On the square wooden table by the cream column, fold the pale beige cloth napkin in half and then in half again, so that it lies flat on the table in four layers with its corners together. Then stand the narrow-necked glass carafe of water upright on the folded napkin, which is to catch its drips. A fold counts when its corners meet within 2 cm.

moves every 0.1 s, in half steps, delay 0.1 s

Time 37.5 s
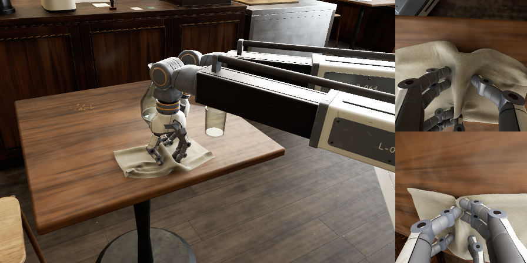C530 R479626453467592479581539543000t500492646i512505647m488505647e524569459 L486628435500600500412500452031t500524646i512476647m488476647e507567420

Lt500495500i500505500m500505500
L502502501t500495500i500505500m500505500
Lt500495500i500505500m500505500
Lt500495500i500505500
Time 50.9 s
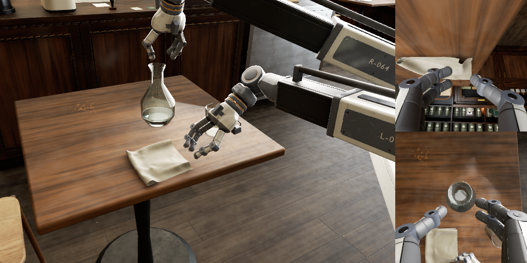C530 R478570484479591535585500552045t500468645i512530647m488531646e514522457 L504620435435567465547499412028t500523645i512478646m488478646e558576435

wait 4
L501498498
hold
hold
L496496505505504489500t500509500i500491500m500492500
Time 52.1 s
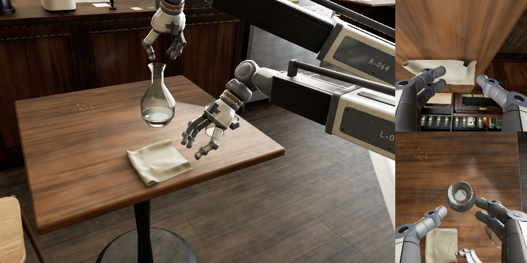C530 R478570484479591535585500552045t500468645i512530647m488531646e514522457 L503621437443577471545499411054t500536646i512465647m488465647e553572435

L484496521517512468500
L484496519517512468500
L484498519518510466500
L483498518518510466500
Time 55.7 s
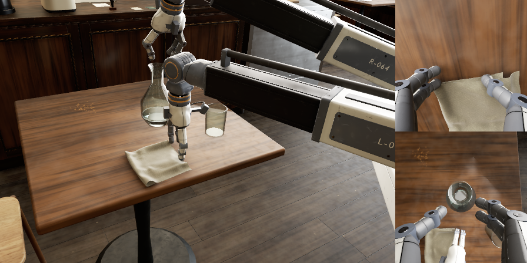C530 R478570484479591535585500552045t500468645i512530647m488531646e514522457 L492628449498600506527506404064t500541646i512460646m488460646e513566429

hold
L499500497
hold
hold
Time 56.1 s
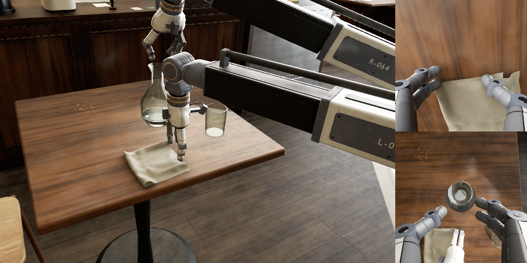C530 R478570484479591535585500552045t500468645i512530647m488531646e514522457 L491628448498600506527506404064t500542646i512460646m488460646e512566429

L502488496t500496500i500504500m500504500
L503476495t500488500i500512500m500512500
L503470488502498501500
L505474480500494500500t500488500i500512500m500512500
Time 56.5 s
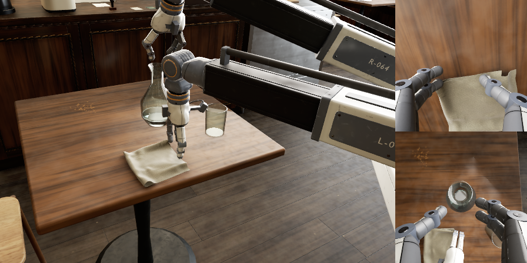C530 R477570484479591535585500552045t500468645i512530647m488531646e514522457 L491625448498600506527507404052t500535646i512466647m488466647e512565428

L506482472500490500500t500487500i500512500m500512500
L509488467500488500500t500487500i500512500m500512500
L511490463500488500500t500497499i500502500m500502500
L511490461500486500500t500493498i500506499m500505499
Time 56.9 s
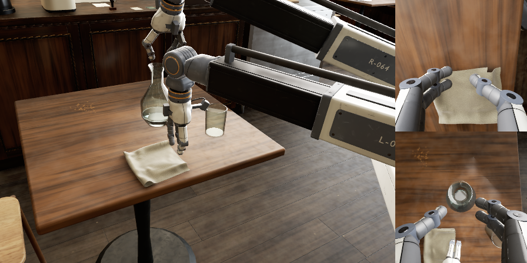C530 R478570484479591535585500552045t500468645i512530647m488531646e514522457 L492622442498600507534507406024t500520646i512480647m488479647e514562423

L510492460500486500500t500498500i500501500m500501500
L510492460500486500500t500494499i500505499m500505499
L510492465500488500500t500492497i500506498m500506498
L508492468500488500500t500500501i500501500m500501500
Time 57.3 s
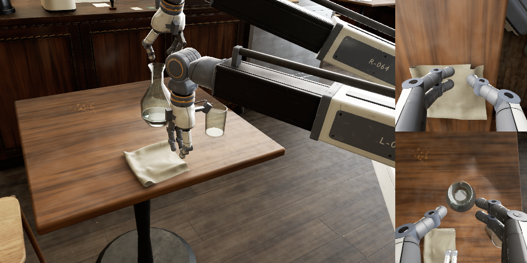C530 R478570484479591535585500552045t500468645i512530647m488531646e514522457 L494621434497600506543507410017t500516645i512482646m488482646e516561416

R503498499 L505496474500490500500t500498500i500502500m500502500
L505502480t500504502i500499501m500500501
L506508487500498500500t500499500i500501500m500501500
L503508493t500502501i500500501m500500501
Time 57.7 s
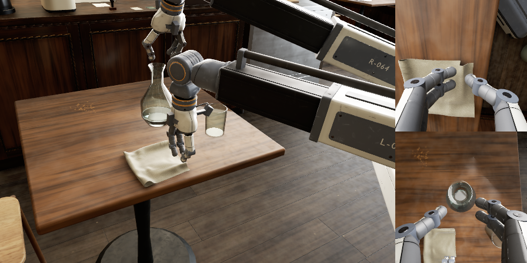C530 R478571484479591535585500552045t500468645i512530647m488531646e514523457 L495621429497600506548507412014t500515645i512484646m488484646e518561411

L502504496
hold
Lt500501500
hold
L502500501
L503510503
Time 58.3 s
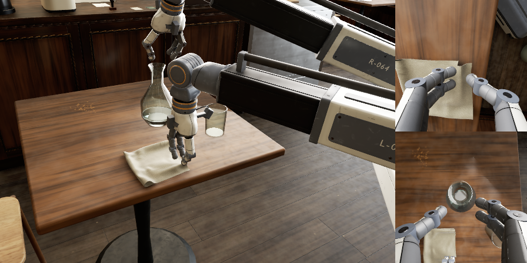C530 R478571484479591535585500552045t500468645i512530647m488531646e514523457 L495623429497600506548507412015t500517645i512484647m488484647e518562411

L503520503
L503524503
L502522501
L502514501
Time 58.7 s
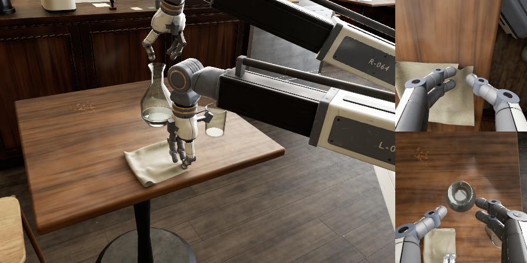C530 R478571484479591535585500552045t500468645i512530647m488531646e514523457 L495626429497600506548507412016t500517645i512484647m488484647e518565411

L501506498
L501504498
hold
Lt500501501
L502502501
Lt500502501
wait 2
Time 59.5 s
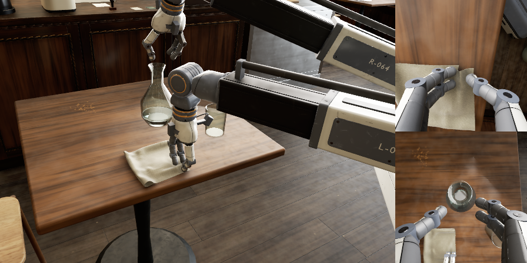C530 R478570484479591535585500552045t500468645i512530647m488531646e514523457 L495628429497600506548507412015t500516645i512484647m488484647e518567411

Lt500499501i500503500m500503500
L500502500t500496501i500506500m500505500
L499504502t500495500m500505500
L498504504t500495500i500506500m500505500
L500502504t500495500i500506500m500505500
L501502503t500496500i500506500m500505500
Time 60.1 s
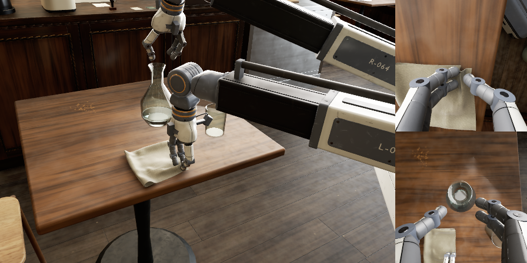C530 R478570484479591535585500552045t500468645i512530647m488531646e514523457 L495628430497600506548507412005t500511645i512490647m488489647e518567412

L499504502t500496500i500506500m500505500
L499502502t500495500i500506499m500505500
Li500506499m500505500
Lt500500499m500506500
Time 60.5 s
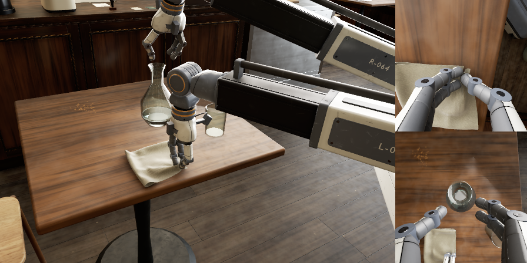C530 R478570484479591535585500552045t500468645i512530647m488531646e514523457 L495628431497600506548507412000t500508646i512495647m488494647e517567412

Lt500496498i500504498m500503498
Lt500492497i500507497m500506497
Lt500487495i500509496m500508496
Lt500487494i500510495m500509496
hold
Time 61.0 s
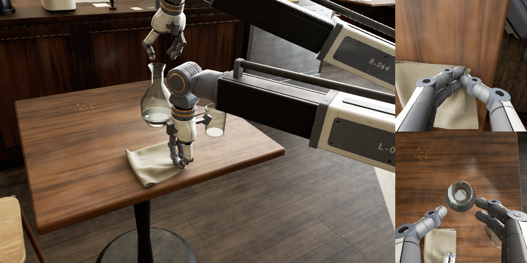C530 R478570484479591535585500552045t500468645i512530647m488531646e514523457 L495628431497600506548507412000t500507646i512496647m488495647e518567412

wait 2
L501494498
L498488499
L491482500
L484480501
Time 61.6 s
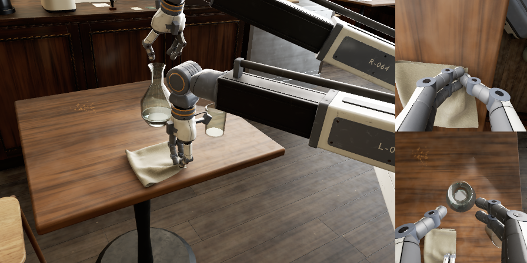C530 R478571484479591535585500552045t500468645i512530647m488531646e514523457 L494627431497600506548507412000t500506645i512497647m488496647e517566412

L479484502
L477490502
L477496502
L479498502
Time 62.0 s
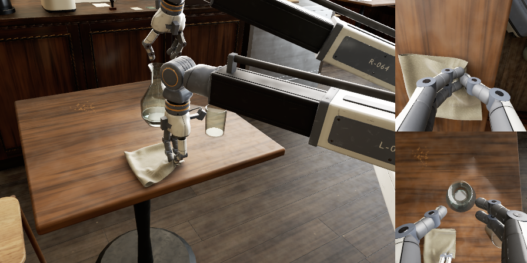C530 R478570484479591535585500552045t500468645i512530647m488531646e514523457 L490625431497600506548507412000t500506645i512497647m488496647e513564413

L487500499
hold
hold
hold
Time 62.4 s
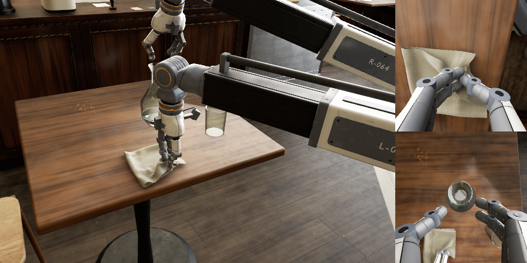C530 R478570484479591535585500552045t500468645i512530647m488531646e514523457 L487625431497600506548507412000t500506645i512497647m488496647e510564414

L494498504
L485498509
L482500509
L488500508
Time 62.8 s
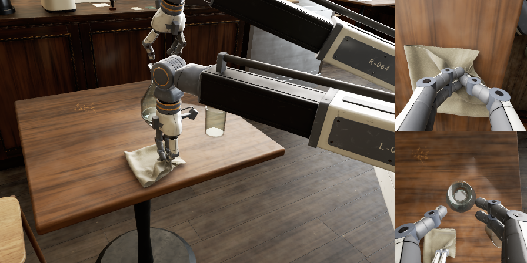C530 R478570484479591535585500552045t500468645i512530647m488531646e514523457 L485625432497600506548507412000t500506645i512497647m488496647e509564414

L497500501
L508502497
L517506492
L519508491
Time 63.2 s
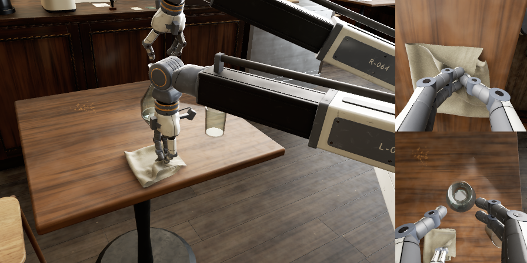C530 R478570484479591535585500552045t500468645i512530647m488531646e514523457 L485626433497600506548507412000t500506645i512497647m488496647e508565415

L519508491
L517506492
L511504496
L505502498
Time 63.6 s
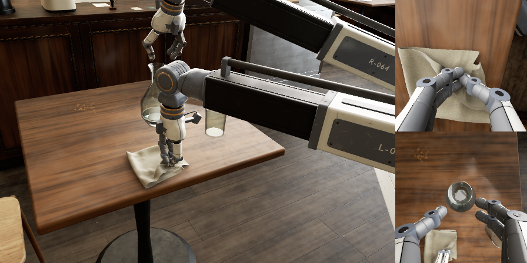C530 R478570484479591535585500552045t500468645i512530647m488531646e514523457 L488628431497600506548507412000t500506645i512497647m488496647e511566413

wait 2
L503500499t500491496i500507497m500507497
L503498499t500499498i500499498m500499498
L503492499t500508500i500490500m500491500
L501486498t500511500i500487500m500488500
L500476500t500512501i500487501m500489501
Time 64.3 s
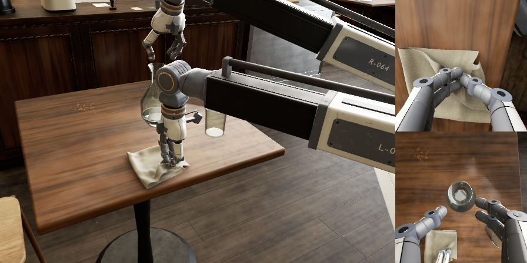C530 R478571484479591535585500552045t500468645i512530647m488531646e514523457 L489627431497600506548507412000t500509645i512493646m488492646e512566413

L500470500t500506501i500493501m500494501
L503466499i500498500
L503470499
L503480499
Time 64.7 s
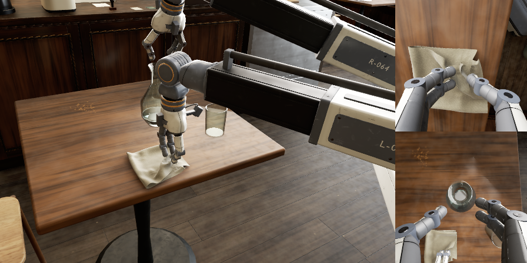C530 R478570484479591535585500552045t500468645i512530647m488531646e514523457 L489622431497600506548507412017t500518646i512484647m488484647e512562413

hold
hold
hold
L507506503
L512516508
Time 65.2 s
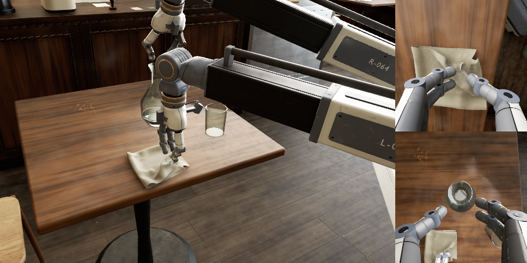C530 R478571484479591535585500552045t500468645i512530647m488531646e514523457 L489620431497600506548507412017t500518646i512484646m488484647e512560413

L514524509
L508526506
L505522503
L504516502
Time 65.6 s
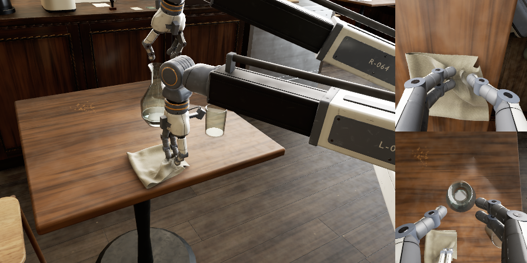C530 R478571484479591535585500552045t500468645i512530647m488531646e514523457 L491625433497600506548507412017t500518646i512484646m488484647e513564414

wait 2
L501498498
hold
Lt500495500i500504500m500505500
Lt500494500i500505500m500506500
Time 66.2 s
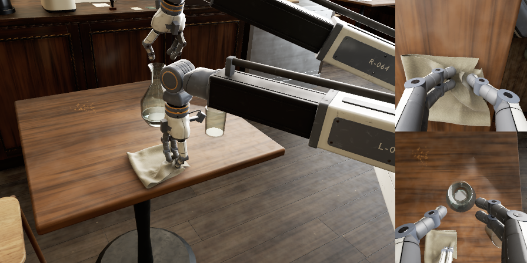C530 R478571484479591535585500552045t500468645i512530647m488531646e514523457 L491628433497600506548507412016t500517646i512484646m488484647e514566415

Lt500494500m500506500
Lt500494500i500505500m500506500
Lt500494500i500505500m500506500
Lt500494500i500505500m500506500
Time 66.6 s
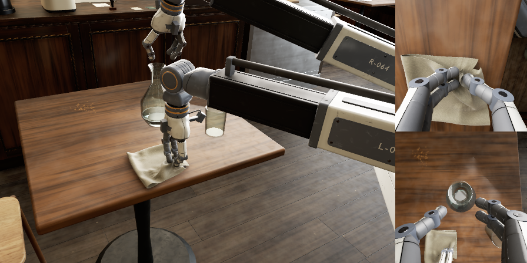C530 R478571484479591535585500552045t500468645i512530647m488531646e514523457 L491628433497600506548507412003t500510646i512490647m488491647e514566415

Lt500494499i500505500m500507499
Lt500494499i500505500m500507499
Lt500494499i500505500
Lt500498499i500506499
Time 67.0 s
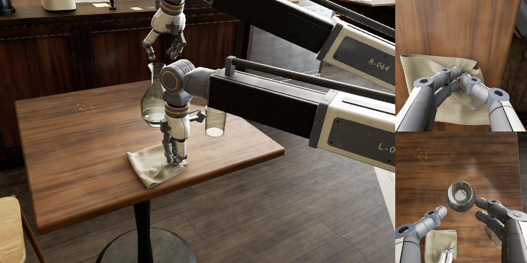C530 R478571484479591535585500552045t500468645i512530647m488531646e514523457 L491628433497600506548507412000t500507647i512494648m488494648e514566415

Lt500494497i500504498m500506497
Lt500489495i500508496m500510496
Lt500485493i500510495m500512494
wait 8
L503492499
L505488498
L511486494
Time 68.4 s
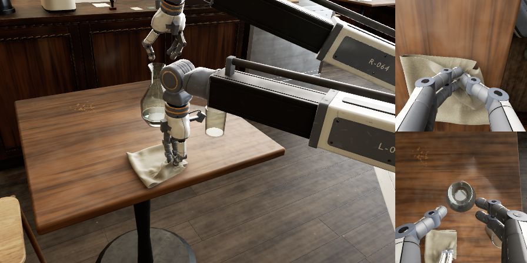C530 R478571484479591535585500552045t500468645i512530647m488531646e514523457 L491627433497600506548507412000t500506646i512495647m488495648e514566415

L517488492
L517494492
L517500492
L514506493
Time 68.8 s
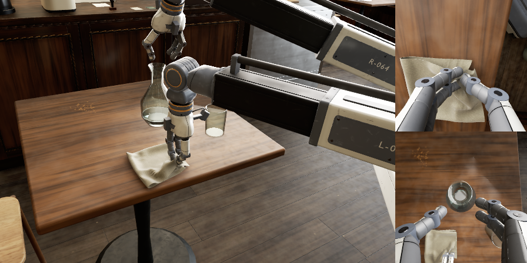C530 R478570484479591535585500552045t500468645i512530647m488531646e514523457 L493626432497600506548507412000t500506646i512495647m488495648e516564413

L511506494
L506504496
hold
hold
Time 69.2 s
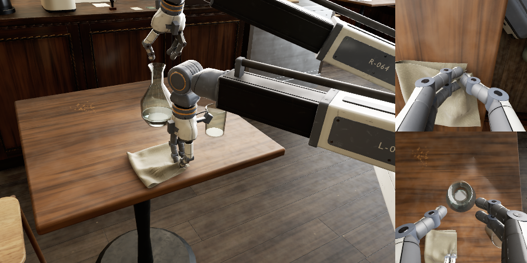C530 R478571484479591535585500552045t500468645i512530647m488531646e514523457 L495627431497600506548507412000t500506646i512495647m488495648e518566412

hold
L503498499t500489494i500508496m500510495
Lt500499497i500499498m500500497
Lt500510499i500489500m500490499
L500492500t500514500i500486500m500486499
L500482500t500515500i500486500m500486500
